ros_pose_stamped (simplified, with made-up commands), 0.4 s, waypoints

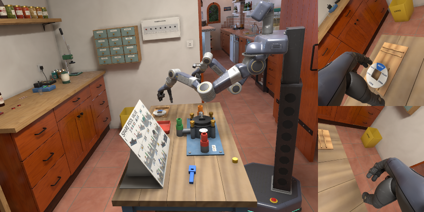R 516 -70 170, 0 0 -100, 86 -51 0, 35, tips 15 22 124, 24 72 126, 6 72 125, -9 40 66, -22 39 60. L 677 159 110, -1 0 -100, -97 25 1, 88, tips 15 5 125, 24 -98 126, 6 -99 126, -10 -41 66, -21 -39 60. Base. Camera -44 1603 659, 45 -83 -34, -89 -44 -10
right_pose: {position: {x: 0.5159, y: -0.0701, z: 0.1695}, orientation: {x: -0.870, y: -0.493, z: 0.000, w: 0.000}}
right_gripper: {position: 0.0351}
right_thumb: {thumb_x: 0.0147, thumb_y: 0.0217, thumb_z: 0.1241}
right_index: {index_x: 0.0240, index_y: 0.0718, index_z: 0.1257}
right_middle: {middle_x: 0.0057, middle_y: 0.0719, middle_z: 0.1250}
right_ring: {ring_x: -0.0095, ring_y: 0.0399, ring_z: 0.0660}
right_little: {little_x: -0.0216, little_y: 0.0387, little_z: 0.0597}
left_pose: {position: {x: 0.6772, y: 0.1589, z: 0.1102}, orientation: {x: 0.611, y: -0.792, z: -0.003, w: 0.002}}
left_gripper: {position: 0.0882}
left_thumb: {thumb_x: 0.0149, thumb_y: 0.0047, thumb_z: 0.1249}
left_index: {index_x: 0.0239, index_y: -0.0983, index_z: 0.1258}
left_middle: {middle_x: 0.0061, middle_y: -0.0987, middle_z: 0.1260}
left_ring: {ring_x: -0.0098, ring_y: -0.0407, ring_z: 0.0659}
left_little: {little_x: -0.0211, little_y: -0.0393, little_z: 0.0596}
base: {forward: 0.0000, left: 0.0000, turn_left: 0.000}

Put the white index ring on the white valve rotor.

right_pose: {position: {x: 0.5158, y: -0.0706, z: 0.1695}, orientation: {x: -0.870, y: -0.493, z: 0.000, w: 0.000}}
right_gripper: {position: 0.0346}
right_thumb: {thumb_x: 0.0148, thumb_y: 0.0217, thumb_z: 0.1241}
right_index: {index_x: 0.0239, index_y: 0.0717, index_z: 0.1257}
right_middle: {middle_x: 0.0058, middle_y: 0.0720, middle_z: 0.1249}
right_little: {little_x: -0.0214, little_y: 0.0387, little_z: 0.0599}
left_pose: {position: {x: 0.7360, y: 0.1680, z: 0.0414}, orientation: {x: 0.687, y: -0.727, z: 0.000, w: -0.001}}
left_gripper: {position: 0.0960}
left_thumb: {thumb_x: 0.0150, thumb_y: 0.0119, thumb_z: 0.1230}
left_index: {index_x: 0.0239, index_y: -0.1063, index_z: 0.1238}
left_middle: {middle_x: 0.0061, middle_y: -0.1063, middle_z: 0.1257}
left_ring: {ring_x: -0.0098, ring_y: -0.0407, ring_z: 0.0661}
left_little: {little_x: -0.0216, little_y: -0.0393, little_z: 0.0597}
